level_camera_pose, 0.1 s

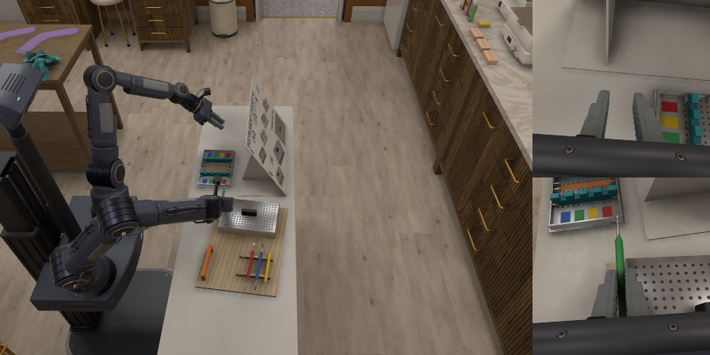R -180 1229 1031, 6 70 72, 100 0 -9, 8. L -207 1199 1429, 71 71 -2, -3 0 -100, 25. Base. Camera 1306, -1 73 68, 100 1 0
R455807508506570572600500491008 L448800607571571498497500400025 B500500500

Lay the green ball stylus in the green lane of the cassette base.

R451808522506570572600500492000
